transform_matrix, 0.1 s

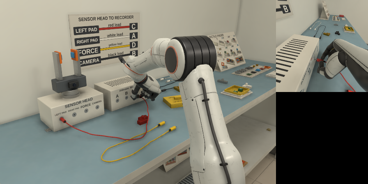R 607 -523 43, 47 -17 -86, -35 -94 0, 0, tips 25 51 154, 26 80 157, 9 63 91, -14 60 81, -31 59 73. Base. Camera 9 413 488, 51 -79 -35, -84 -54 -1
matrix: 0.808 -0.352 0.472 0.607 -0.307 -0.936 -0.173 -0.523 0.503 -0.005 -0.864 0.043; gripper: 0.000; thumb: 0.025 0.051 0.154; index: 0.026 0.080 0.157; middle: 0.009 0.063 0.091; ring: -0.014 0.060 0.081; little: -0.031 0.059 0.073
base: 0.000 0.000 0.000

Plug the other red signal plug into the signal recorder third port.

matrix: 0.808 -0.352 0.473 0.609 -0.306 -0.936 -0.174 -0.524 0.504 -0.004 -0.864 0.042; gripper: 0.001; thumb: 0.026 0.056 0.152; index: 0.027 0.075 0.155; ring: -0.014 0.061 0.080
